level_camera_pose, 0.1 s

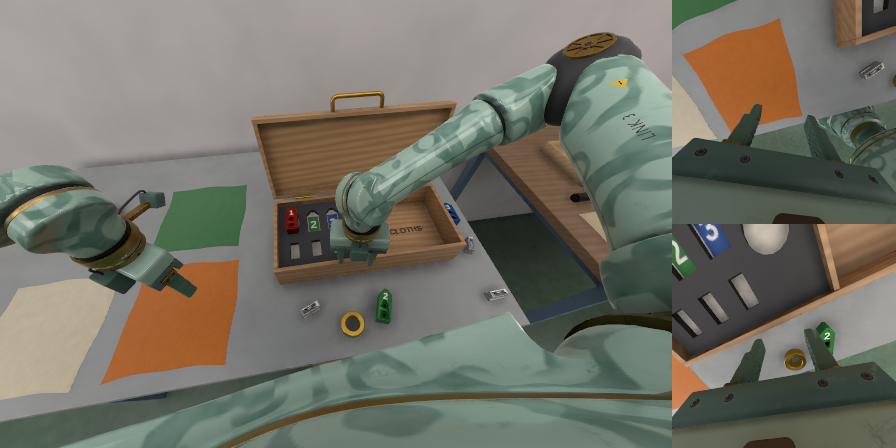R 46 468 236, 0 100 0, 100 0 -7, 56. L -294 391 149, 0 100 0, 93 0 -37, 60. Base. Head -14 54. Camera 593, 0 81 58, 100 0 0
R511617309500600500600500493056 L426598287500600500593500463060 B500500500 E500500

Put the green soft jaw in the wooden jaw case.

R520619301500600499599500488058
